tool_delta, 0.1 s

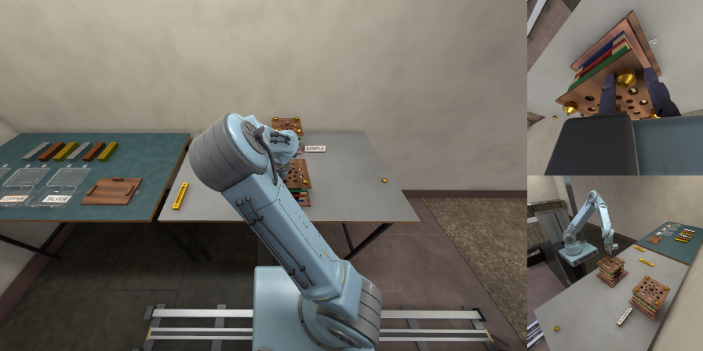R 64 554 455, 0 100 -1, -91 0 42, 37. Base. Camera 713, 0 75 66, 100 0 0

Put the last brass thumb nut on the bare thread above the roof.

R500500488500500500500 B500500500
